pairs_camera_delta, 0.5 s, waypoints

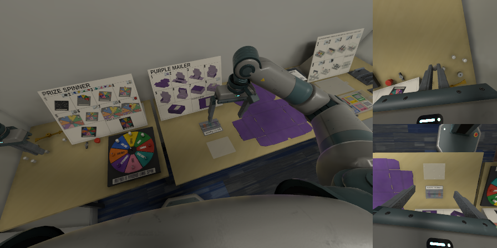R 171 -33 622, 0 56 83, -99 14 -9, 128. L -707 133 674, 0 55 83, -99 11 -7, 14. Base. Camera 1519, 0 -55 -83

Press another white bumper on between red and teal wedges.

R: position x=+0 y=+0 z=+0 | L: position x=+205 y=-28 z=+5 rotation rx=-0.1 ry=+0.1 rz=+0.3 grip=-14 | base forward=+0 left=+0 turn_left=+0.0
